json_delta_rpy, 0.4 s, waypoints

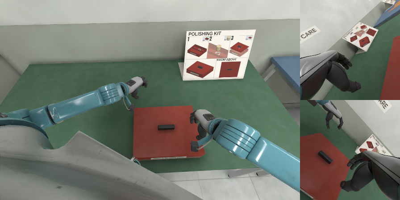R 373 -26 182, 3 0 -100, 87 50 2, 50, tips 15 15 124, 24 79 125, 6 79 125. L 470 278 142, 37 -4 -93, -92 8 -37, 57, tips 15 -11 124, 21 -82 125, 4 -83 126. Base. Camera 94 33 676, 52 27 -81, 46 -89 0

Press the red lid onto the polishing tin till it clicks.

{"right": {"position": {"x": 0.5, "y": -2.3, "z": 0.7}, "rotation": {"roll": -0.2, "pitch": 0.2, "yaw": 0.0}, "thumb": {"thumb_x": 0.2, "thumb_y": 0.7, "thumb_z": 0.0}, "index": {"index_x": 0.0, "index_y": 0.8, "index_z": -0.2}, "middle": {"middle_x": 0.2, "middle_y": 0.1, "middle_z": 0.0}}, "left": {"position": {"x": 0.1, "y": 0.2, "z": -0.1}, "thumb": {"thumb_x": 0.0, "thumb_y": -0.1, "thumb_z": 0.0}, "index": {"index_x": 0.0, "index_y": -0.2, "index_z": 0.0}, "middle": {"middle_x": 0.0, "middle_y": -0.1, "middle_z": 0.0}}, "base": {"forward": 0.1, "left": 0.0, "turn_left": 0.0}}
